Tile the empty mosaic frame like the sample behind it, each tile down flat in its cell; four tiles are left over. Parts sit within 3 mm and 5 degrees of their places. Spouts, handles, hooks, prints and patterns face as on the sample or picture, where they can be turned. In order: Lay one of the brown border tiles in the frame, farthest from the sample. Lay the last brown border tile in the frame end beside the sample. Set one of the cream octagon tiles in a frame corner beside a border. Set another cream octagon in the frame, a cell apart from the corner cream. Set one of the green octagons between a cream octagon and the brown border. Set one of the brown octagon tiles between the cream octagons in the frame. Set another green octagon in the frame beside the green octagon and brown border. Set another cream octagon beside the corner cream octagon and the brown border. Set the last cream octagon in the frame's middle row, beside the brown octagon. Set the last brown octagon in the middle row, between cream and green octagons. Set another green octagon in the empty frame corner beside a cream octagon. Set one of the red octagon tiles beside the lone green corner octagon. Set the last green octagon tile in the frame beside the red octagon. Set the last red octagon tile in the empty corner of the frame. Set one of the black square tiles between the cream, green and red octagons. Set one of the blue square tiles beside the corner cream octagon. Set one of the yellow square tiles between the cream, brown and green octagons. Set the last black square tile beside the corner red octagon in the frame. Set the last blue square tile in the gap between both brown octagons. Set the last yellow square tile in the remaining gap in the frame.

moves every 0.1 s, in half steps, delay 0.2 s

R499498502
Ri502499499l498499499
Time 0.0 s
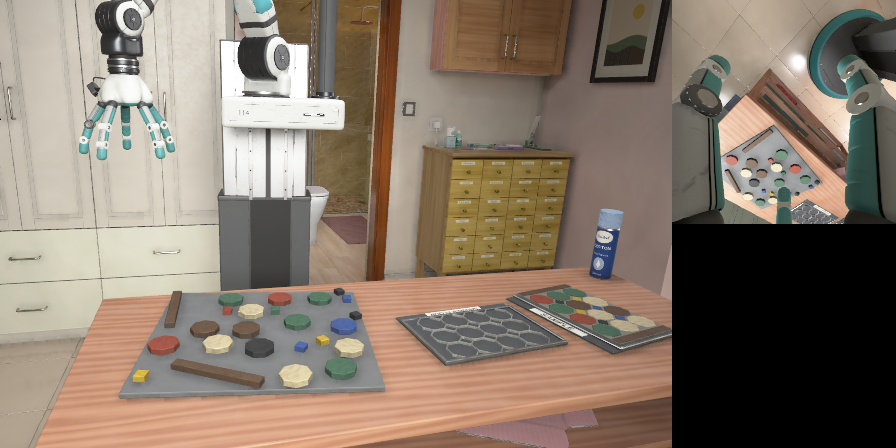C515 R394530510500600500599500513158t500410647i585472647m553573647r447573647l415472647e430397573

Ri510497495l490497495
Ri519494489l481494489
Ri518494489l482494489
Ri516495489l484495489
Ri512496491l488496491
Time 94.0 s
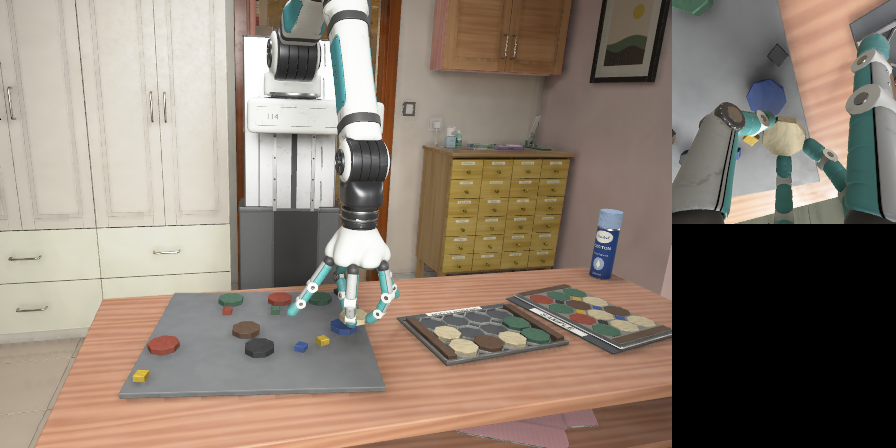C515 R515587442500600500544500410042t500471647i601467639m517523647r483524647l401468641e496438495

R602498522500506500500
R600498521500506500500
R600502521
R597506522499504497500
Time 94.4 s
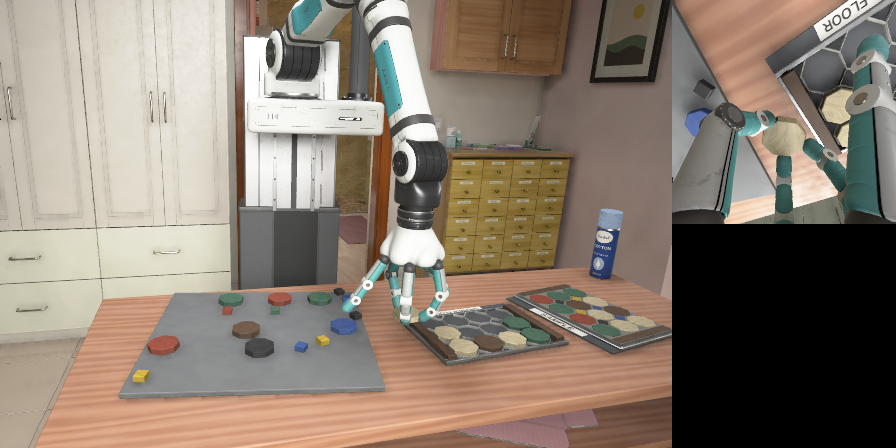C515 R538587447499600500540500408042t500471647i601467639m517523647r483524647l401468640e509441499

R587508519499506497500
R573512516501506498500
R553512510
R534510509500502500500
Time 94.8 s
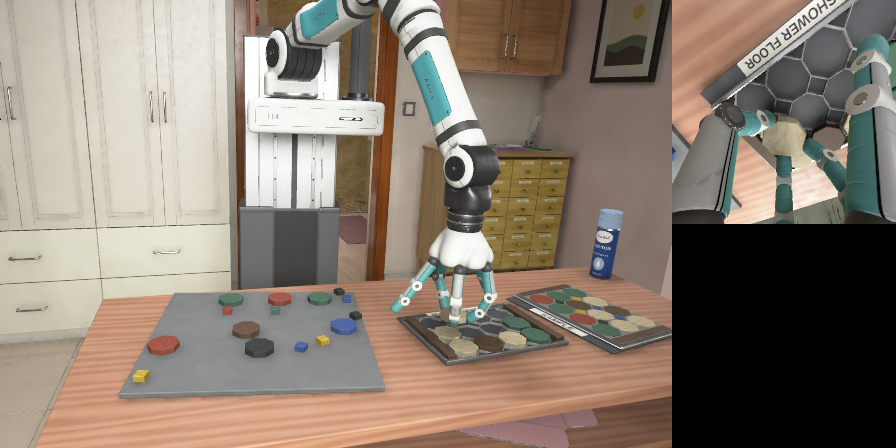C515 R559589451500600500536500407042t500471647i601467639m517523647r483524647l401468640e520446503

R515504506
hold
R499496502499500497500
hold
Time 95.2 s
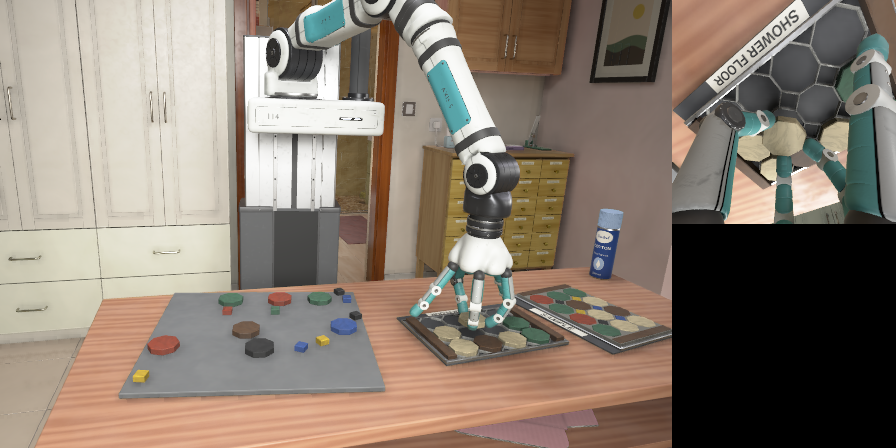C515 R565591452499600500535501406042t500471647i601467639m517523647r483524647l401468640e525451505

hold
R497498501
hold
R496498500
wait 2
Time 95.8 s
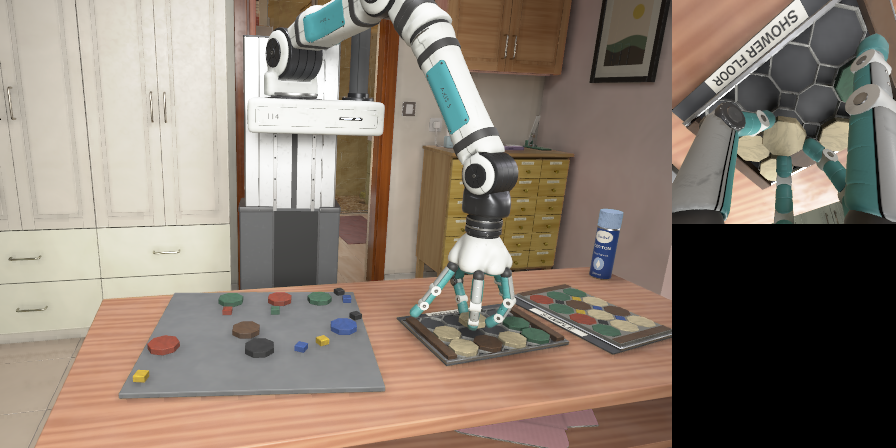C515 R565591452500600500535500406042t500471647i601467639m517523647r483524647l401468640e524450504

R497496501
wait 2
R497508501
R497518501
R496518503
R498514504
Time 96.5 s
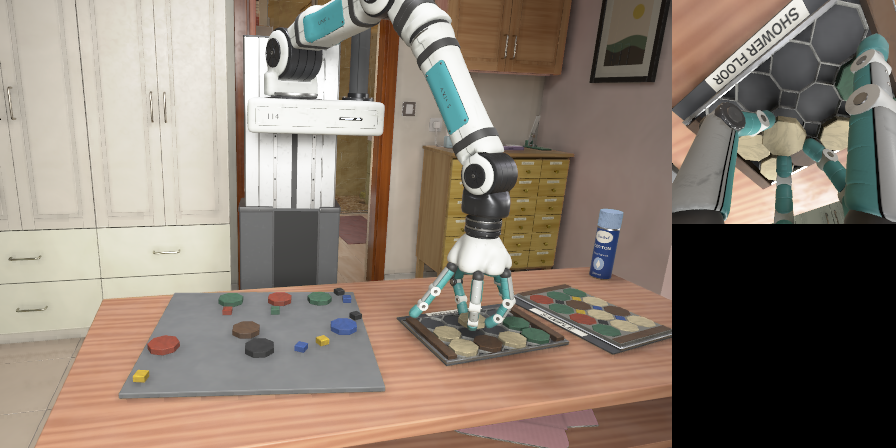C515 R565592452500600500535500406042t500471647i601467639m517523647r483524647l400468640e524451504

R499508502m496497499
R497504501t500504498i501500499m497498499r503496498l497499498
Rt500501499i501500500m499499499r501499499l499500499
Rt500499500m500500499r500501500l501500500
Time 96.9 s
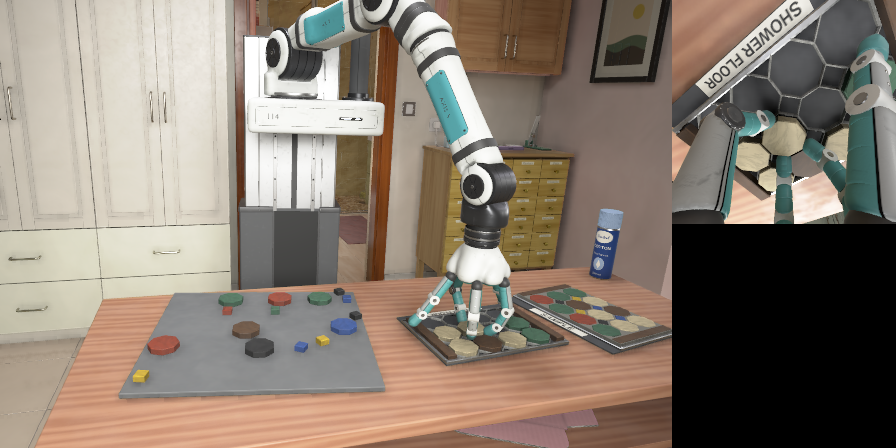C515 R565596452500600500535500406042t500471647i601467639m517524647r483524647l400468640e525454504

Rm500501500l501500501
Rt500499500m501501500r499501500l503501502
R499498502i499500501m501501500r499501500
Rt500498500m502503500r498502500l501501501
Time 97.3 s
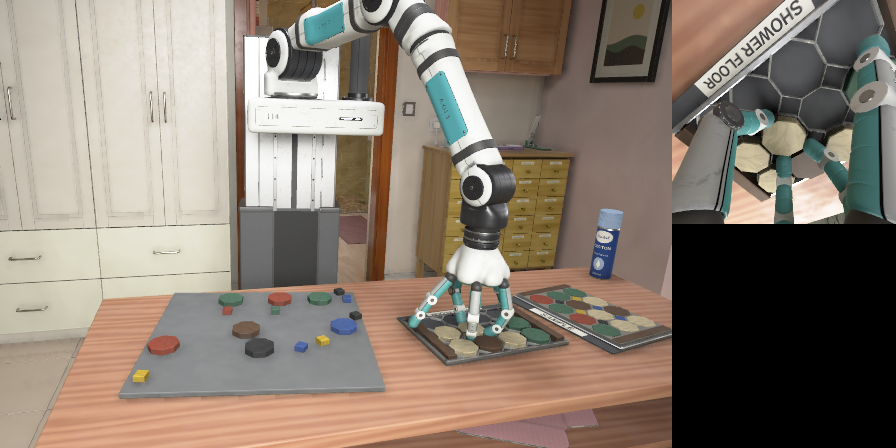C515 R565596452500600500535500406044t500470647i601467639m518524647r482524647l401468640e525454503

Ri499500501m501502500r499502500l501500501
R496496503i500499500l499500500
R496488503i501500500l498499499
R495476502t500499500i504499497r499502500l494498496
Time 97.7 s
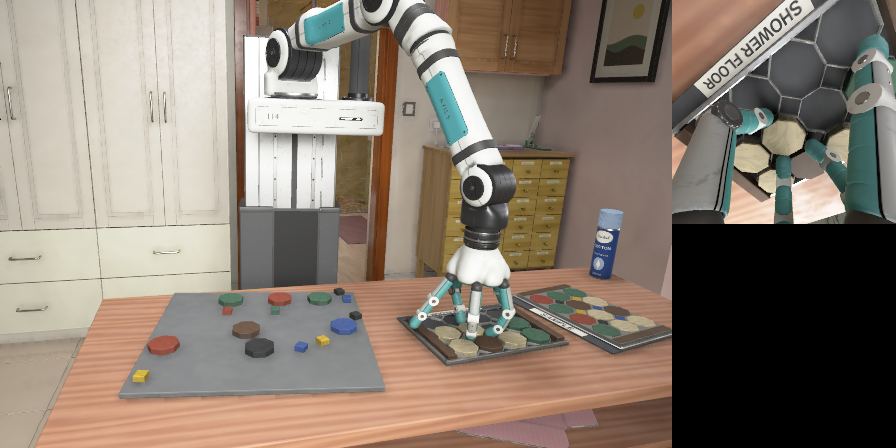C515 R565596452500600500535500406048t500468647i601467639m519526646r481526647l402469641e525454503

R482460500t500497500i507498494m502502500r498502500l491497493
R464450499500504500500i508498493l491497493
R434454497500506500500i508498493m501502500
R406466494500506500500i506498495r500500499
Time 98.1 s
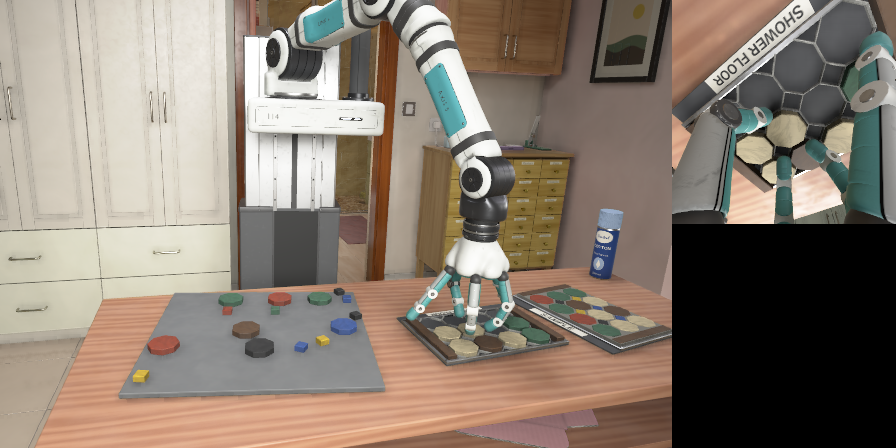C515 R564591452500600500535500406051t500467647i604466637m520527647r480528647l398467639e524450504

R394482492500506500500l496498496
R390492494502508501500i502499498l496498496
R392498495501508503500
R393498493499506502500
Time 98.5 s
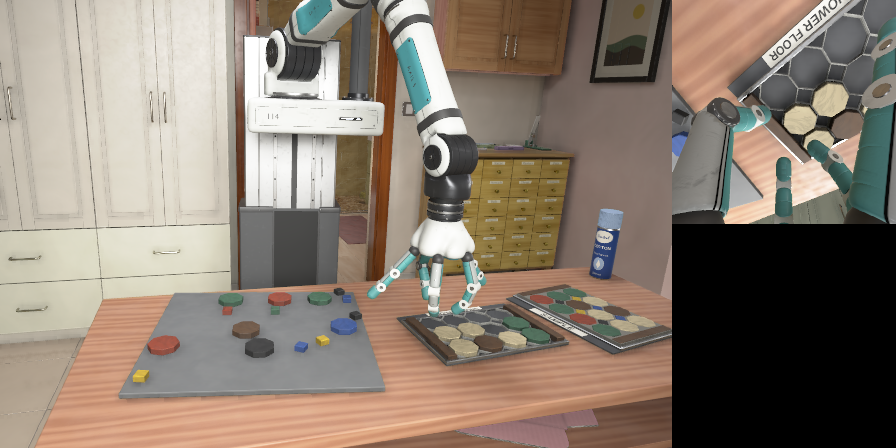C515 R542584450501600500530500404054t500465647i612463630m521528647r479528646l392465633e511438501

R393498493500506500500l496499496
R390498494500508500500
R390498494499508502500
R391498492499506502500l498499498
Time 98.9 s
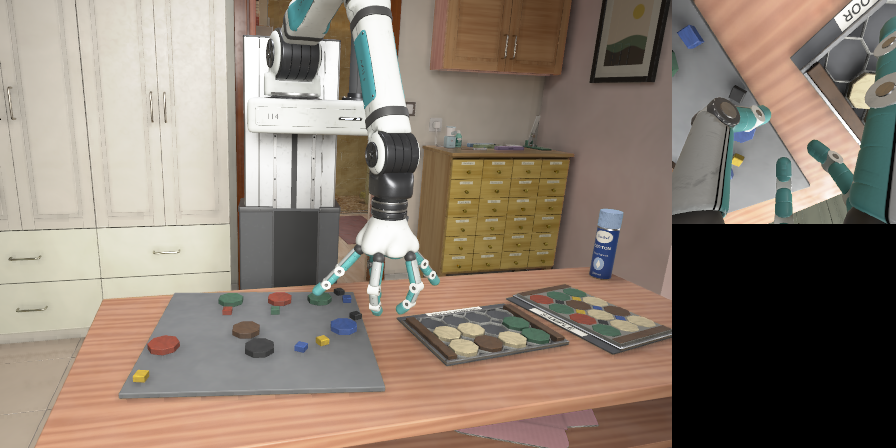C515 R522584449500600500525500403054t500465647i613463629m521528647r479528646l391464633e501435499

R393500493500506500500
R393500493500508500500
R391500492499508502500l496499496
R393502493499506502500
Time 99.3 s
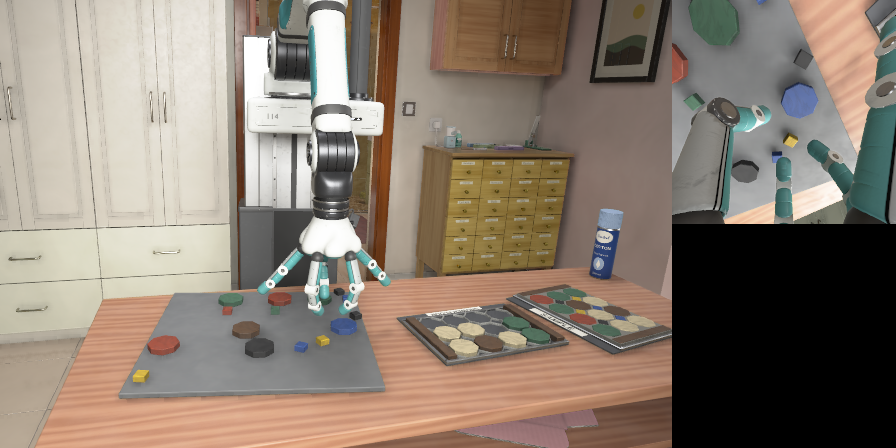C515 R498584447501600500520500402054t500465647i613463629m521528647r479528646l391464633e488433496

R403504495500506500500
R419506496500506500500l497499498
R440508498499506502500
R460506499l497499497
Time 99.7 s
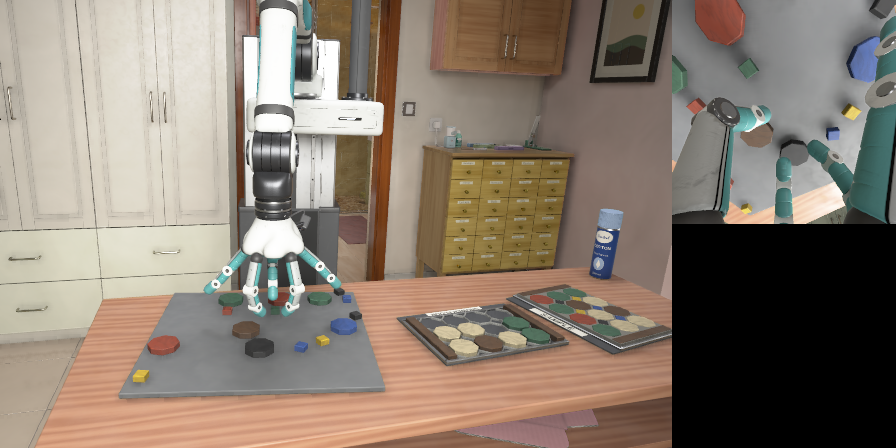C515 R475585445501600500515500401054t500465647i613463629m521528647r479528646l391464633e474433494

R481502501502502501500
R495500502
hold
hold
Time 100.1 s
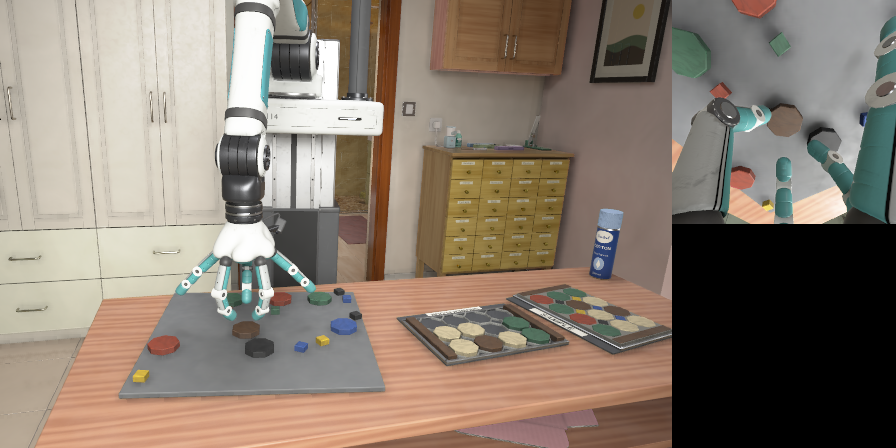C515 R466587444500600500512500401054t500465647i613463629m521528647r479528646l388464630e468435494

hold
hold
hold
R501498503
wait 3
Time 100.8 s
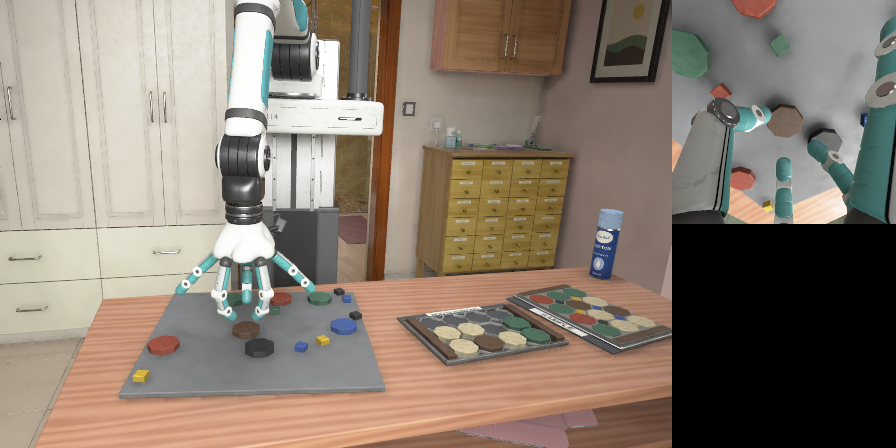C515 R466587444500600501512501401054t500465647i613463629m521528647r479528646l388463629e468435493

R499516502
R499536502
R499538502
R500528500
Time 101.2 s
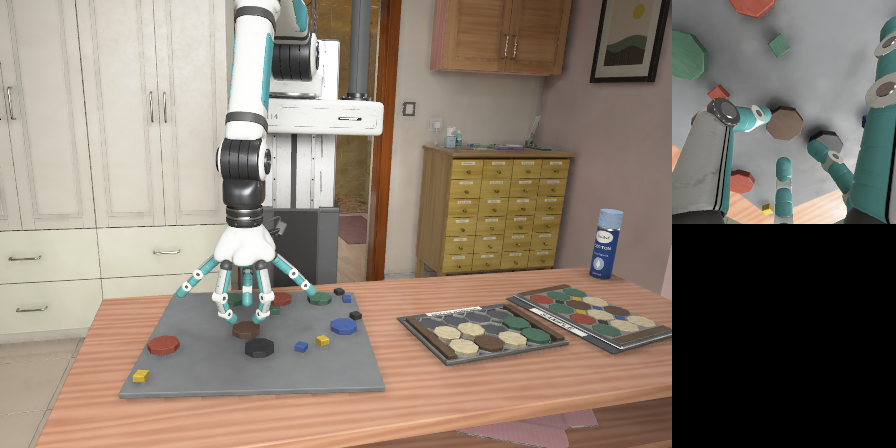C515 R466589444500600501512501401054t500465647i613463629m521528647r479528646l388463629e468436493

R499518502
R499508502
R499502502
hold
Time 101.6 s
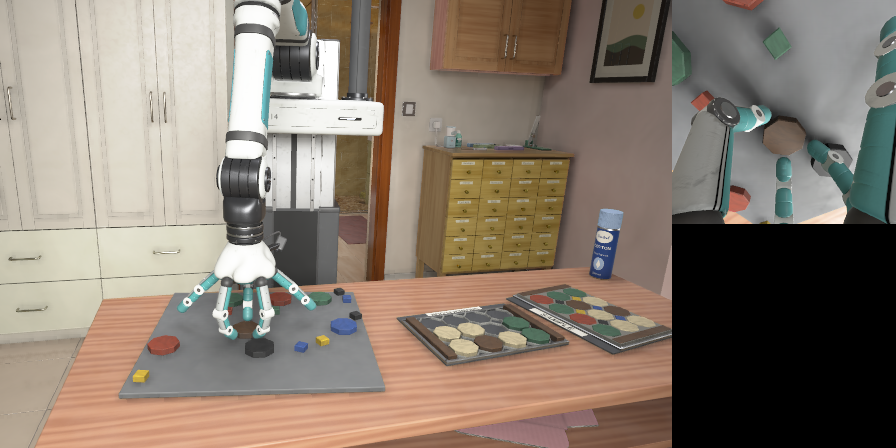C515 R466595444500600501512501401054t500465647i613463629m521528647r479528646l388463629e468442490

Rt500503499m499499500r501499500
Rt500506499m497496500r503497500
hold
Rt500504500m497496500r503497500
Rt500504500m497496500r502496500
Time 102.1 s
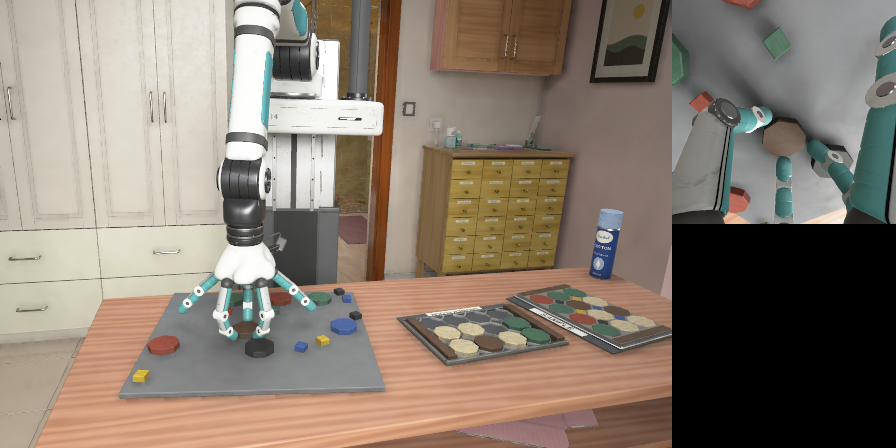C515 R466596444500600501512501401050t500467646i613463629m520527647r480527646l388463629e468442490

Rr502496500
Rt500501499i499500501m499498499r501499499
Rt500504498i495502505m497496498r503497498l505502504
R499498502i494502505l506502505
R499488502t500505498i494502505l506502505
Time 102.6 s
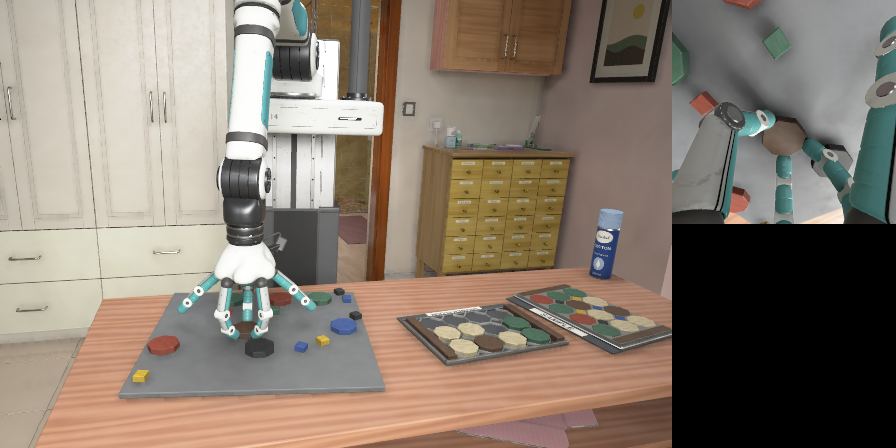C515 R466596444500600501512501401043t500471646i613463629m517524647r482524647l388463630e468442490

R503476504i494502505l506502505
R520466504498498499500i494502505l506502505
R542462506i494502505l506502504
R570468509500496500500i497501502l506502504
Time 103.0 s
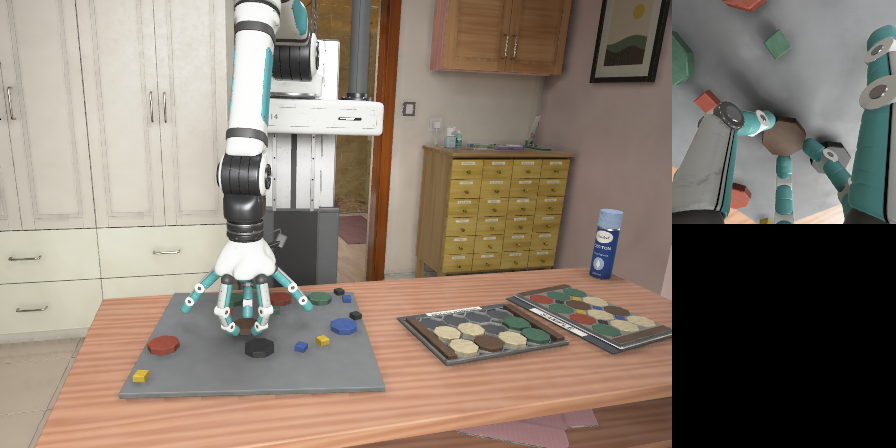C515 R466593444500600501512501401042t500471646i606465635m517523647r483524646l394466635e468440491

R594478511500494500500
R604490512500494500500i501500499l504501503
R604496512500494500500
R604498514500494500500
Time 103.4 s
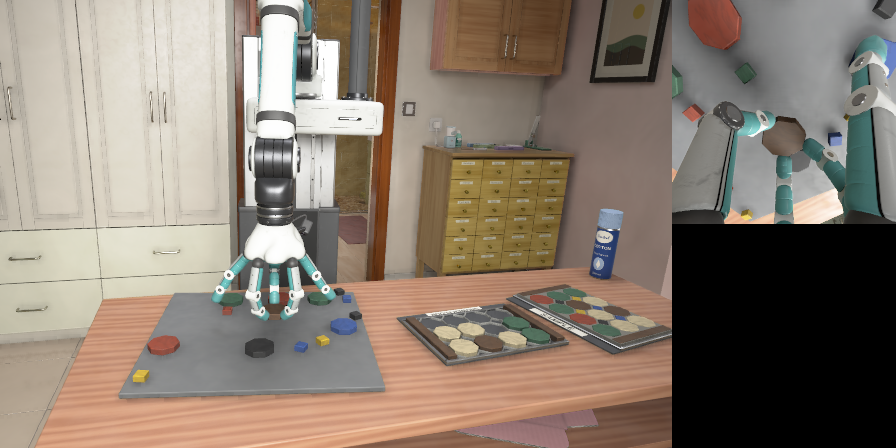C515 R481587446500600500515500401042t500471646i599468640m517523647r483524646l401468640e478434494

R604498514500494500500m497496498l500500499
R604498512501492498500
R604498512501492498500l500500499
R604498514499494497500
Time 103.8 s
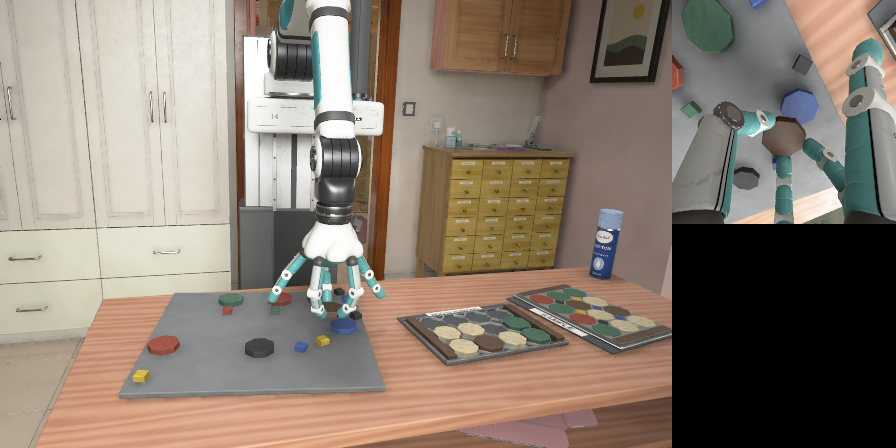C515 R505587448499600500519500402042t500471646i599468641m517523647r483524646l404469642e492434496

R602498513499494497500
R602498513500494500500
R604498514500494500500
R604498514501494498500
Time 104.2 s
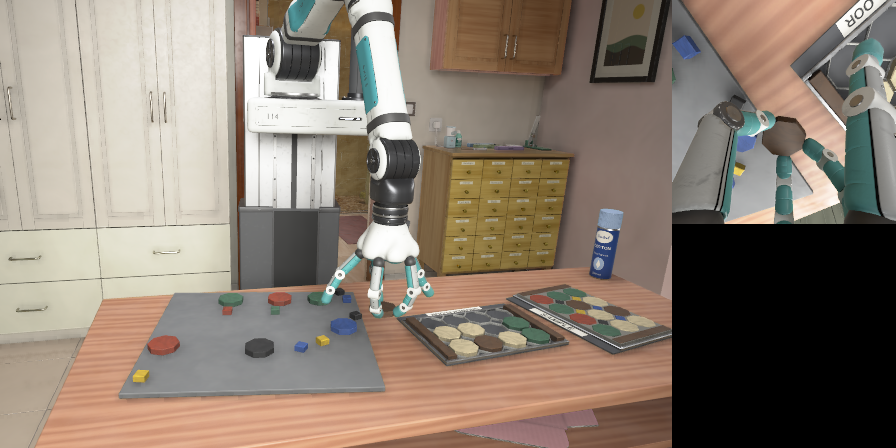C515 R528587451500600500524500403042t500471646i599468641m517523647r483524646l404469641e506437499

R602498513501494498500
R603500511499494497500
R600506512498494499500
R589510511500494500500
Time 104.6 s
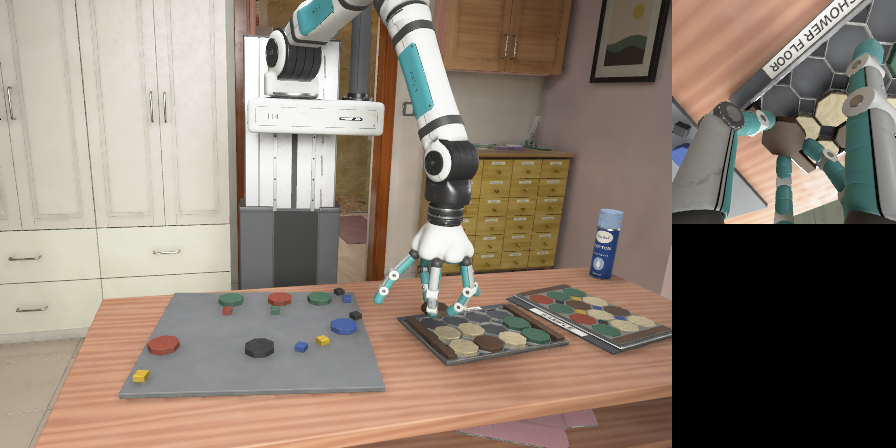C515 R552587454499600500528501404042t500471646i599468641m517523647r483524646l404469641e518442504

R576512510501494498500
R554512508499496497500
R536510505499496497500
R514504503
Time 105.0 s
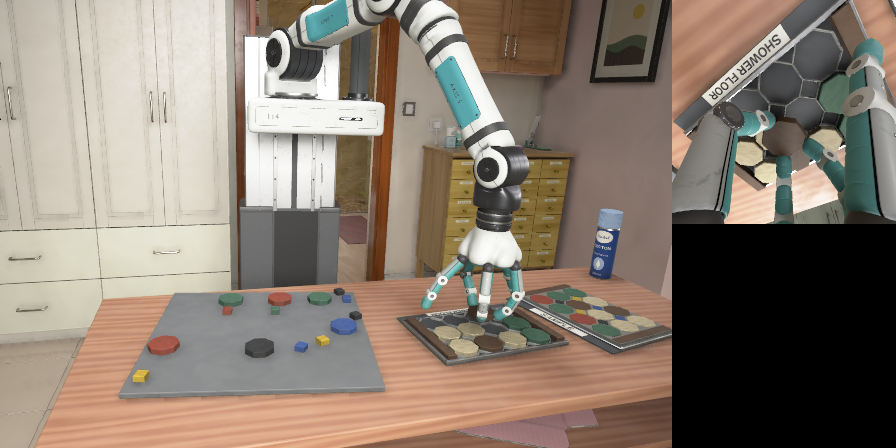C515 R572589456499600501533501406042t500471646i599468641m517523647r483524646l404469641e528450507

hold
hold
hold
hold
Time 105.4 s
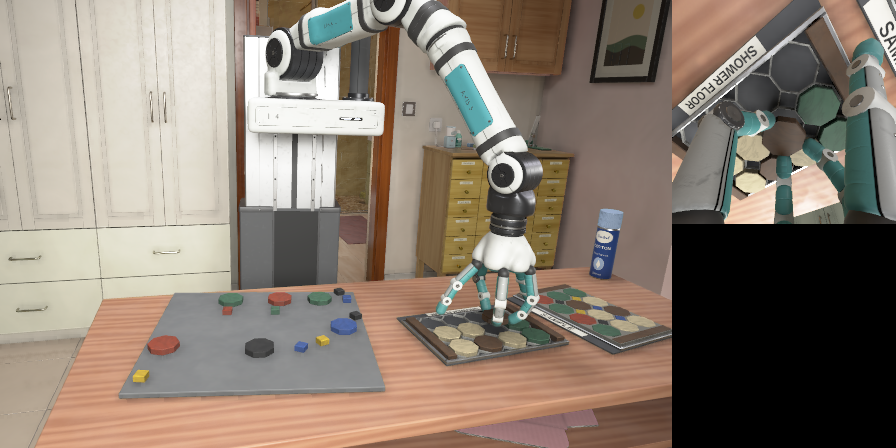C515 R577591456500600500535500406042t500471646i599468641m517523647r483524646l404469641e530453508

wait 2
R497508501
R497518501
R497518501
R499512502
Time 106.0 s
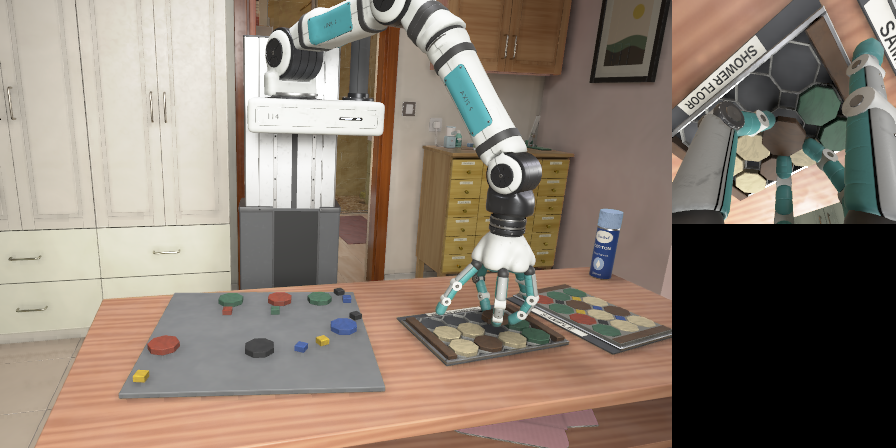C515 R577592456500600500535500406042t500471646i599468641m517523647r483524646l404469641e530454508

R499506502
R497504501t500504499m498497499l500500501
R497502501t500501500i501500499m499499500r501499500l500500501
Rt500499500i501500500m500501500r500501500l501500500
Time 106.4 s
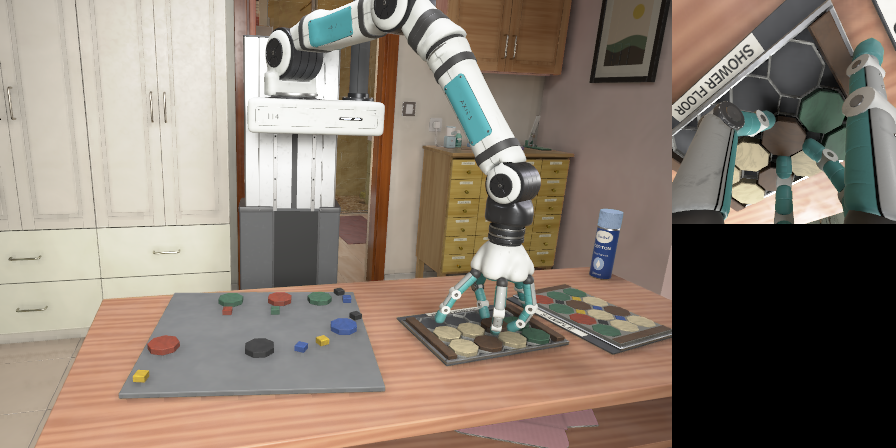C515 R577595456500600500535500406042t500471646i599468641m517523647r483524646l404469641e530457507

Rm500501500r499501500l501500500
Rt500499500i502499499m501501500
Rt500499500m501501500r499501500
R497496501
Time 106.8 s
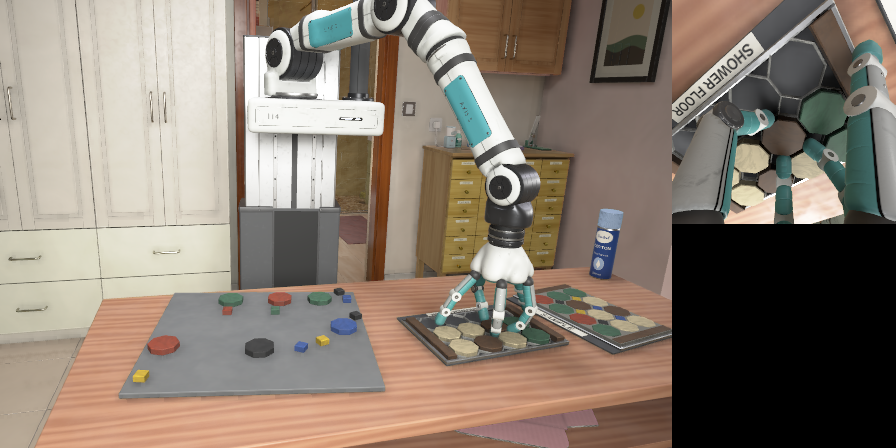C515 R577596456500600500535500406044t500470646i598468641m518524647r482525646l405469642e530457507

R497486501
R495474504r500501500
R483462507t500497500i507498495m502504500r498503500l492498495
R467452512t500496500i511496491l489497493
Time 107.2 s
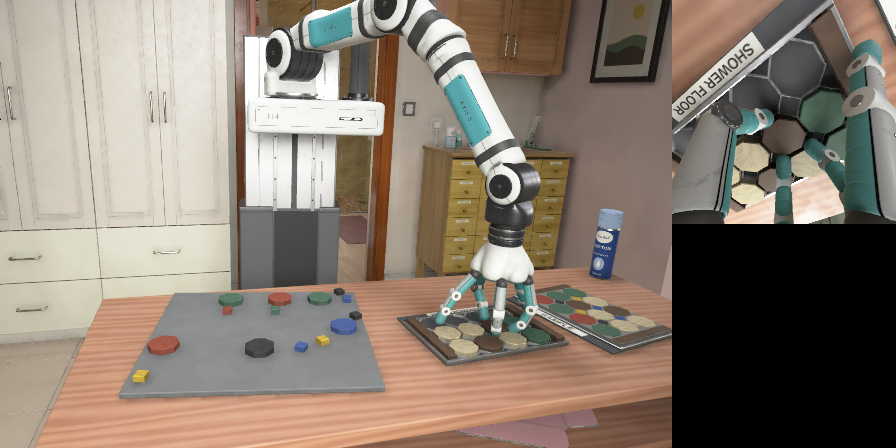C515 R577595456500600500535500406046t500469647i598468642m519525647r481525646l405469642e530457507

R438456519i509497493l489497492
R414466527i505498496l491497493
R403480530i509497492l493498495
R400492531
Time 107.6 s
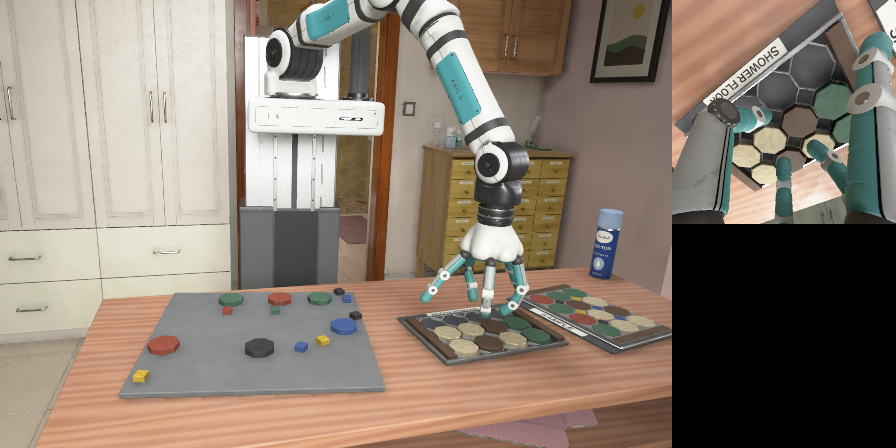C515 R569586458501600500535500406053t500465647i604466637m520528647r480528646l395466636e526445508

R400498531l497499498
R400498531
R398498530i504499496
R397498532
